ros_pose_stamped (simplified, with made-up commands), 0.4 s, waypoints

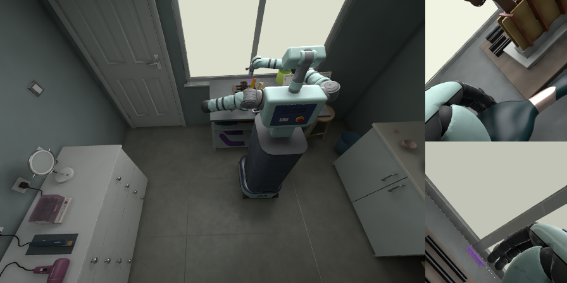R 570 124 1060, 12 -7 -99, 99 2 12, 29, tips 12 19 104, 17 60 106, 4 60 105. L 389 300 821, 0 -6 -100, -100 -1 0, 56, tips 13 -7 105, 18 -77 105, 3 -73 105. Base. Camera -789 454 1996, 57 2 -82, -2 -100 -4
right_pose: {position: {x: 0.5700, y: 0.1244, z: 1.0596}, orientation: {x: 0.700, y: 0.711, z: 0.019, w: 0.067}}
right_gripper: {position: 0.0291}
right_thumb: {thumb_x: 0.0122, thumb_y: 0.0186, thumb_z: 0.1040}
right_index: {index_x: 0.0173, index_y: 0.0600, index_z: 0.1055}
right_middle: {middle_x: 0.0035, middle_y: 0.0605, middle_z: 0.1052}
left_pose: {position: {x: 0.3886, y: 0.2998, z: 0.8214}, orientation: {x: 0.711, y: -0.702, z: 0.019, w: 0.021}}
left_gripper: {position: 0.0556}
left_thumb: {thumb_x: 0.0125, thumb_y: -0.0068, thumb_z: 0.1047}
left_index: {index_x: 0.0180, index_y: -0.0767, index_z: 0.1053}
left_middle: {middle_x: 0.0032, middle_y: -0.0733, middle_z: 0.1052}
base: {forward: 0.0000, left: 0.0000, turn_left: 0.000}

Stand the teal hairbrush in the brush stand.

right_pose: {position: {x: 0.5699, y: 0.1246, z: 1.0596}, orientation: {x: 0.700, y: 0.711, z: 0.019, w: 0.067}}
right_thumb: {thumb_x: 0.0126, thumb_y: 0.0181, thumb_z: 0.1040}
right_index: {index_x: 0.0172, index_y: 0.0601, index_z: 0.1055}
right_middle: {middle_x: 0.0036, middle_y: 0.0603, middle_z: 0.1052}
left_pose: {position: {x: 0.3891, y: 0.2999, z: 0.8465}, orientation: {x: 0.711, y: -0.702, z: 0.019, w: 0.022}}
left_gripper: {position: 0.0411}
left_thumb: {thumb_x: 0.0134, thumb_y: -0.0186, thumb_z: 0.1040}
left_index: {index_x: 0.0176, index_y: -0.0681, index_z: 0.1057}
left_middle: {middle_x: 0.0035, middle_y: -0.0696, middle_z: 0.1043}
base: {forward: 0.0000, left: 0.0002, turn_left: 0.000}
